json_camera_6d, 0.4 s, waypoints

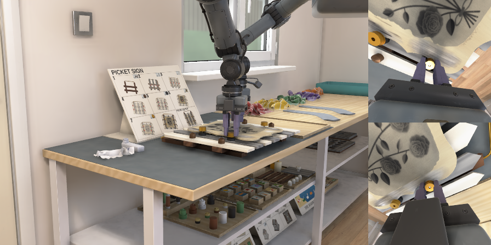R 209 -16 1612, 0 98 19, -50 -16 85, 23. L 157 31 1366, 0 98 19, 94 7 -34, 23. Base. Camera 354, 0 -98 -19
{"right": {"position": [0.209, -0.016, 1.612], "rotation": [-0.864, 0.092, -0.495, -0.503, -0.164, 0.848], "gripper": 0.023}, "left": {"position": [0.157, 0.031, 1.366], "rotation": [0.350, -0.180, 0.919, 0.937, 0.066, -0.343], "gripper": 0.023}, "base": [0.000, 0.000, 0.000]}

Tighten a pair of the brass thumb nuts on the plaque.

{"right": {"position": [0.209, -0.016, 1.612], "rotation": [-0.823, 0.104, -0.559, -0.568, -0.157, 0.808], "gripper": 0.012}, "left": {"position": [0.158, 0.031, 1.366], "rotation": [0.276, -0.185, 0.943, 0.961, 0.053, -0.271], "gripper": 0.012}, "base": [0.000, 0.000, 0.000]}
